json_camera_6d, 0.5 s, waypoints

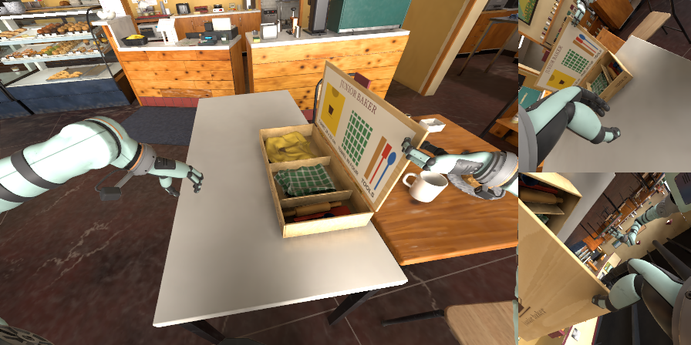R 340 -64 433, -27 -66 70, -96 22 -17, 12, tips 13 27 105, 18 52 105, 3 53 105. L -182 45 483, -1 63 77, -94 25 -21, 33, tips 13 -18 105, 18 -63 105, 3 -63 105. Base. Head 17 36. Camera 1348, -5 -72 -69
{"right": {"position": [0.340, -0.064, 0.433], "rotation": [0.039, 0.719, 0.694, -0.961, 0.217, -0.171], "gripper": 0.012, "thumb": [0.013, 0.027, 0.105], "index": [0.018, 0.052, 0.105], "middle": [0.003, 0.053, 0.105]}, "left": {"position": [-0.182, 0.045, 0.483], "rotation": [0.328, 0.731, -0.598, -0.945, 0.249, -0.213], "gripper": 0.033, "thumb": [0.013, -0.018, 0.105], "index": [0.018, -0.063, 0.105], "middle": [0.003, -0.063, 0.105]}, "base": [0.000, 0.000, 0.000], "head": [0.302, 0.620]}

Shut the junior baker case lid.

{"right": {"position": [0.327, -0.062, 0.433], "rotation": [0.094, 0.711, 0.697, -0.957, 0.258, -0.135], "gripper": 0.012, "thumb": [0.012, 0.027, 0.104], "index": [0.018, 0.051, 0.105], "middle": [0.003, 0.052, 0.105]}, "left": {"position": [-0.182, 0.045, 0.483], "rotation": [0.328, 0.732, -0.598, -0.945, 0.249, -0.213], "gripper": 0.033, "thumb": [0.013, -0.018, 0.105], "index": [0.018, -0.064, 0.105], "middle": [0.003, -0.063, 0.105]}, "base": [0.000, 0.000, 0.000], "head": [0.302, 0.620]}
